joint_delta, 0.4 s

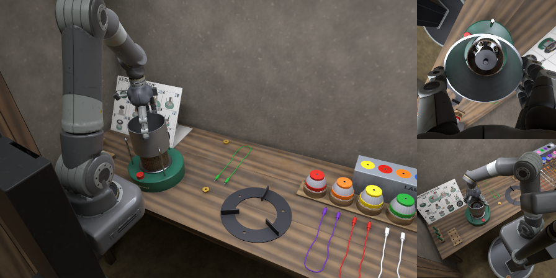R joints -10 18 20 115 -24 59 -23, 473 210 1066, -3 -2 -100, 75 66 -4, 152, tips 0 -99 173, 30 75 179, 0 80 178, -30 75 179. Torso joints 834. Base. Camera -260 -678 1764, 64 50 -58, 57 -82 -8

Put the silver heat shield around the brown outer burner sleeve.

R485559485524496402556488t500511505i500495501m500489502r500495501 B500500500
